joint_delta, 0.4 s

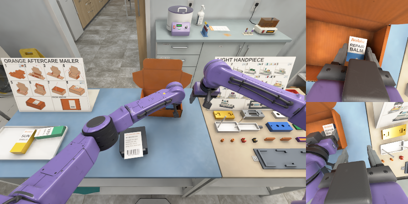R joints 92 53 91 104 -69 -100 86, 557 -220 153, 26 -1 -96, -6 -100 0, 60. L joints 71 -10 102 47 -113 -85 82, 642 -102 34, 47 -3 -88, -6 -100 0, 57. Torso joints 775. Base. Head 0 49. Camera 129 0 628, 66 0 -75, 0 -100 0

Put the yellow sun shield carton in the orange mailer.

R501499500500500499501500 L527577559646564361558500 B500500500
